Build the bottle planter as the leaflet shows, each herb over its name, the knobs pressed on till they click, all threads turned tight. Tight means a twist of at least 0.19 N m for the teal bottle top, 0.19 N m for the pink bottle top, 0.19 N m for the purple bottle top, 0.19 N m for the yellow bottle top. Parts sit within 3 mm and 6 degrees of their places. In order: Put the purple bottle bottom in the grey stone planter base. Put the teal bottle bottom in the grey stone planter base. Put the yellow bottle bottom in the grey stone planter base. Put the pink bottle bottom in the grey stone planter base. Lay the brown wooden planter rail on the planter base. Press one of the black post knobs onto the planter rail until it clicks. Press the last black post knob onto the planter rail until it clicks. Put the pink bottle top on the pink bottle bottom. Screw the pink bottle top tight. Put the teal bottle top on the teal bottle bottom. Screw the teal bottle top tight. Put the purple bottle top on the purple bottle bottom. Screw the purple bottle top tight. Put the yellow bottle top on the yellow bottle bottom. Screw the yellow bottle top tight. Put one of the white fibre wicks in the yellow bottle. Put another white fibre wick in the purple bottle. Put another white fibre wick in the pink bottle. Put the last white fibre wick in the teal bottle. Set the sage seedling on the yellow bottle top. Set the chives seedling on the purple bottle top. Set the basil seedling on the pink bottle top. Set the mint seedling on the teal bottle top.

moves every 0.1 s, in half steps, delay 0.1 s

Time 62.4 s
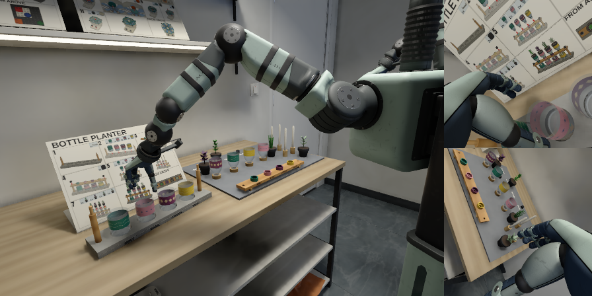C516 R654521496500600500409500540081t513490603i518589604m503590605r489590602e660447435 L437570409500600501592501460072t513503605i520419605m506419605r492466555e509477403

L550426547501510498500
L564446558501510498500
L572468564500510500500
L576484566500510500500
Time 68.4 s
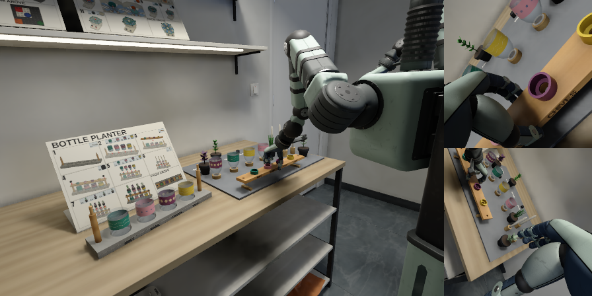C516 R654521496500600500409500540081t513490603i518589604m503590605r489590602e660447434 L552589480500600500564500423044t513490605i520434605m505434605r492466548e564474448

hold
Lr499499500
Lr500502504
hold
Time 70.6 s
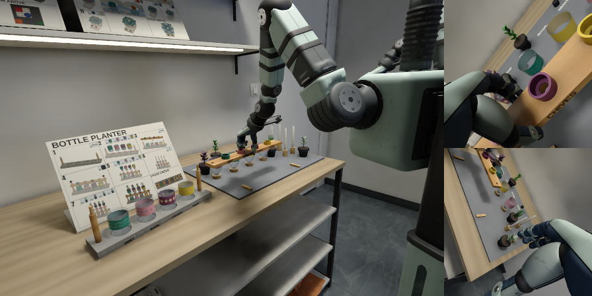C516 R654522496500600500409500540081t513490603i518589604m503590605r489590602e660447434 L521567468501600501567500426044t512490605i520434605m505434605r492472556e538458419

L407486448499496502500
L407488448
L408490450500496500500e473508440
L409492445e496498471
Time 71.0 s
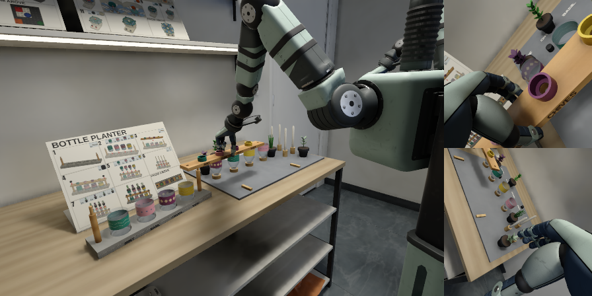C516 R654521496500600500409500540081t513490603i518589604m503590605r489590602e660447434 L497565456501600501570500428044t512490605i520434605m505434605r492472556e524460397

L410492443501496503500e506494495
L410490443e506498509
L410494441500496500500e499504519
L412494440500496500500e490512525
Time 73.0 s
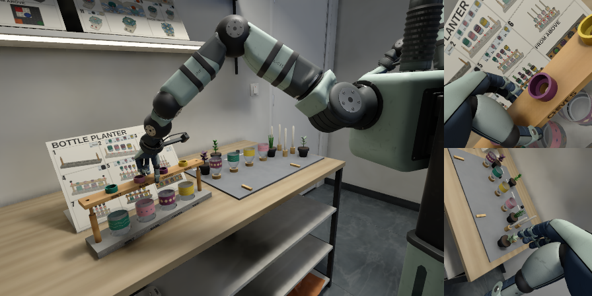C516 R654521496500600500409500540081t513490603i518589604m503590605r489590602e660447434 L442568415500600501575501434044t512490605i520434605m505434605r492472556e510474397

hold
hold
hold
L503498499
L504502501
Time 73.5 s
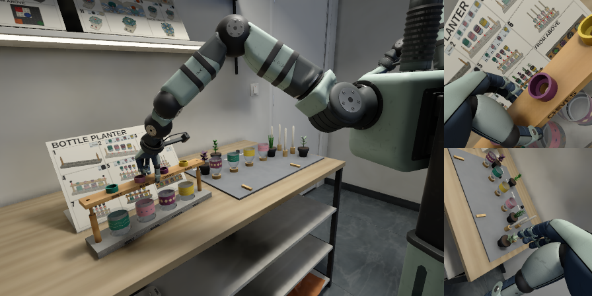C516 R654521496500600500409500540081t513490603i518589604m503590605r489590602e660447434 L443568415500600501575501434044t512490605i520434605m505434605r492472556e510474397

L504504501503500499500
L503506499
L501506498
L501508498
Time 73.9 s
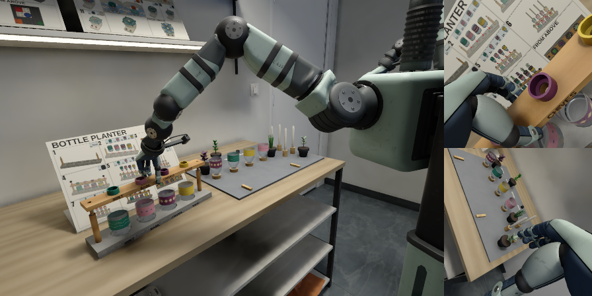C516 R654521496500600500409500540081t513490603i518589604m503590605r489590602e660447434 L443570415501600503575501434044t512490605i520434605m505434605r492472556e509475397

L503506499
L503506499
L504506498
L504506498
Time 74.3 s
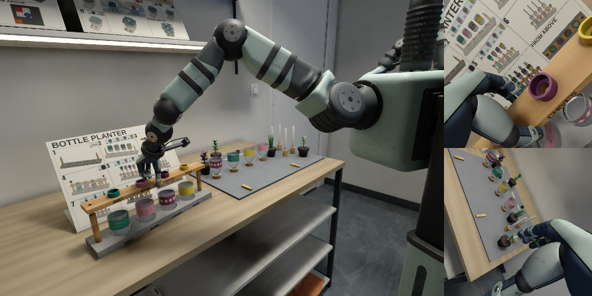C516 R654521496500600500409500540081t513490603i518589604m503590605r489590602e660447434 L443572415501600502575501434044t512490605i520434605m505434605r492472556e508476397

L503506499
L503506499
L503506499
L504508498
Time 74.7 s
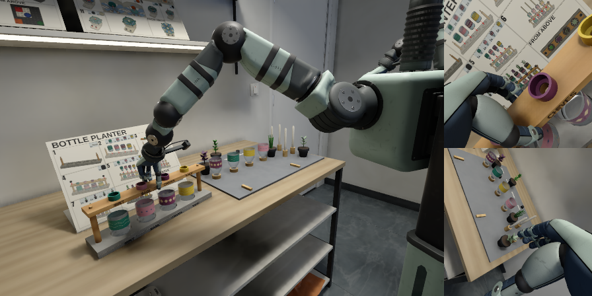C516 R654521496500600500409500540081t513490603i518589604m503590605r489590602e660447434 L443574415501600503575501434044t512490605i520434605m505434605r492472556e507477397

L502508497
L502506497
L501506498
hold
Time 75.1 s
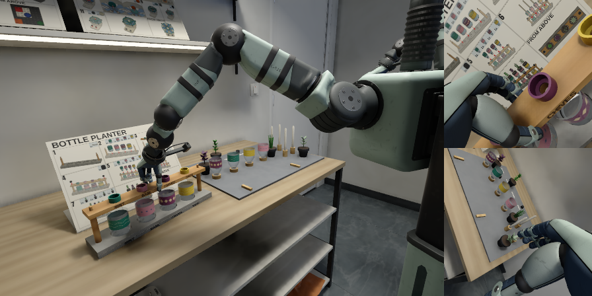C516 R654521496500600500409500540081t513490603i518589604m503590605r489590602e660447435 L443575415500600503575502434044t512490605i520434605m505434605r492472556e506479397

L501498498
hold
hold
hold
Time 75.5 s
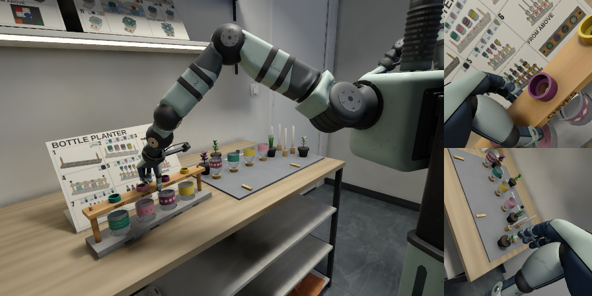C516 R654522496500600500409500540081t513490603i518589604m503590605r489590602e660447435 L443575415501600502575501434044t512490605i520434605m505434605r492472556e506479397

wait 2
Lt501476496i499512498m500512497
L504498498t500494500i500503500m500503500
Lt500501500i500499500m500499500
L504496498500498500500
L504496498500500500500i500499500m500499500
Lt500501500
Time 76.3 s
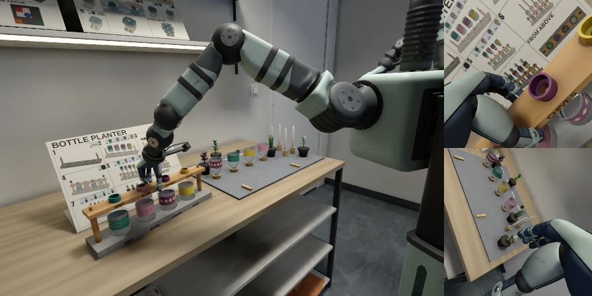C516 R654521496500600500409500540081t513490603i518589604m503590605r489590602e660447434 L443575415501600502576501434048t512493605i520432605m505432605r492472556e507478397

L501496498t500503500i500497500m500497500
L501492498t500507500i500493500m500493500r500498500
L503480499t500507500i500490500m500490500r500496500
L503468499i500492500m500492500
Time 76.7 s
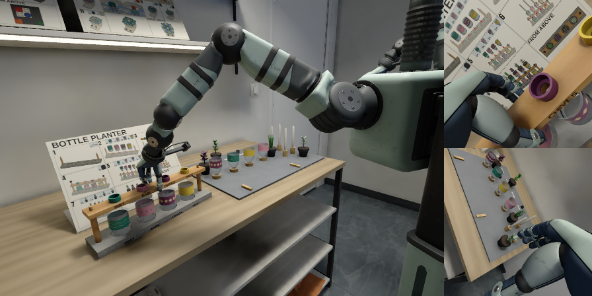C516 R654521496500600500409500540081t513490603i518589604m503590605r489590602e660447434 L443575415501600502575501434054t512496605i520429606m505429605r492472556e507478397

L503474499i500496500m500496500r500497500
Lr500498500
hold
Lr500499500
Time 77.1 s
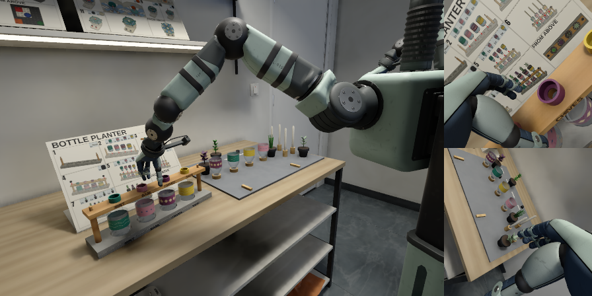C516 R654521496500600500409500540081t513490603i518589604m503590605r489590602e660447434 L443570415501600502575501434067t512501605i520421606m505421605r492467555e509476397

L503496499t501499500i500501500m500501500
L507476505t501495500i500504500m500505500
L510454514499504502500t500492500i500508500m500508500
L519446532499506502500t500490500i500510500
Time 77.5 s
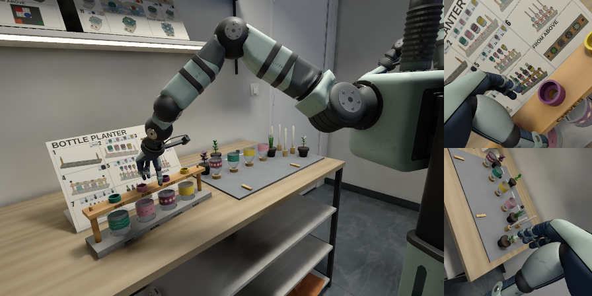C516 R653521496500600500409500540081t513490603i518589604m503590605r489590602e660447434 L443569415501600502575501434064t513499605i520422606m505423605r492466555e510474397

L528450551500506500500t500496500i500504500m500505500
L535458570500506500500t500496500i500504500m500504500
L540466583497508501500t500496500
L544474588497508501500t501482498i499509499m500509498r500500498
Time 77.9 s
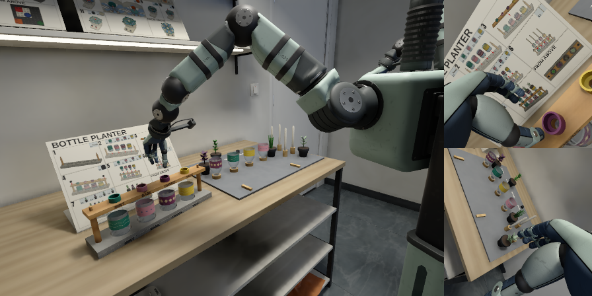C516 R654521496500600500409500540081t513490603i518589604m503590605r489590602e660447435 L448559426500600502572501430048t513491605i520430606m505430606r492466555e517467403

L547480590500508500500t500499500i500501500m500501500r499500500
L546484592500508500500r500500501
L544488591500508500500r500500501
L546490592500508500500
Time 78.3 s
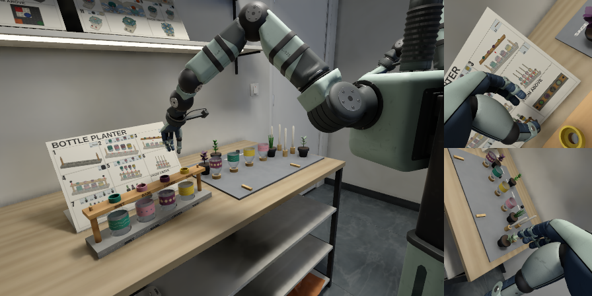C516 R654521496500600500409500540081t513490603i518589604m503590605r489590602e660447434 L457554446500600501568500426039t513485604i520434605m505434605r491466555e525464413

L546494592499508502500
L546496592499508502500
L546498592500508500500
L546504592502508501500
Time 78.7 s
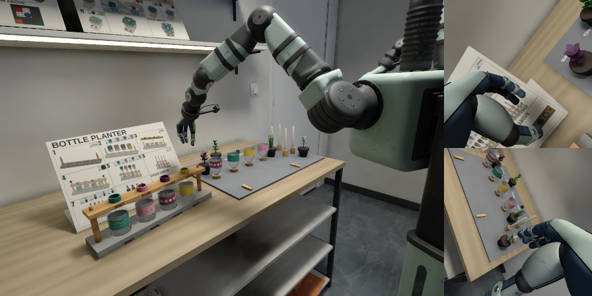C516 R654521496500600500409500540081t513490603i518589604m503590605r489590602e660447434 L468554469500600500562500422043t512489605i520433606m505433605r492466555e534464426

L546508589501508503500
L546512589499508502500
L544518591500508500500
L542528587500508500500
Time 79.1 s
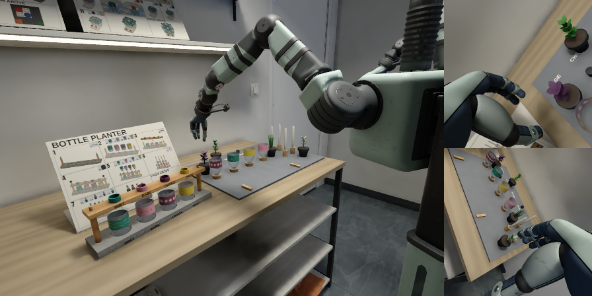C516 R654521496500600500409500540081t513490603i518589604m503590605r489590602e660447434 L478556488499600499558500418043t512489605i520433606m505432605r492466555e539469435

L542538584500508500500
L539552575499508502500
L534564564501508503500
L525578549502508501500
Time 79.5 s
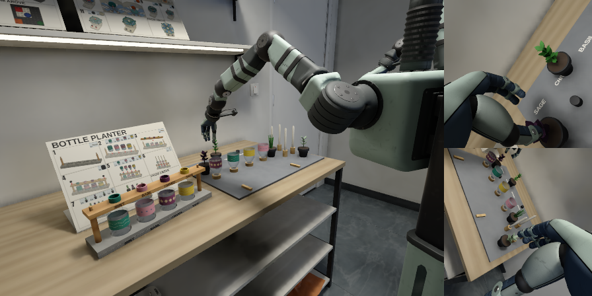C516 R654521496500600500409500540081t513490603i518589604m503590605r489590602e660447434 L486564504499600498553499415043t512489605i520433606m505432605r492466555e541476443

L520586535502508501500
L511584520499506502500
L506572509500506500500
L502538501
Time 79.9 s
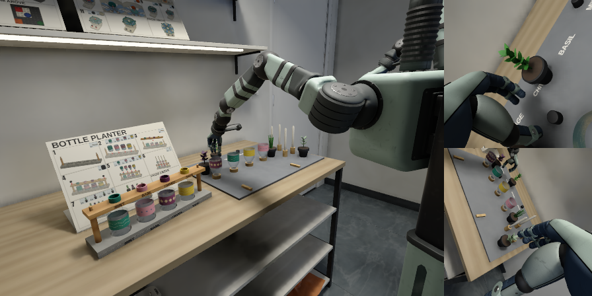C516 R654522496500600500409500540081t513490603i518589604m503590605r489590602e660447434 L490585513498600498548499412043t512489605i520433606m505432605r492466555e538493451

L501510498502500501500
hold
hold
L503510499t500497500i500502500m500502500
